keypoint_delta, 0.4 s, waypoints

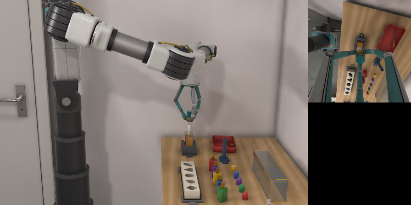R 150 527 1701, 0 100 0, 95 0 -32, 25, tips 0 -17 198, 17 10 199, -17 10 198. Base. Camera 684, 0 26 97, 100 0 0

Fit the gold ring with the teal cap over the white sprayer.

R500507502513500495486500505t500515495i479488492m521488492 B500500500
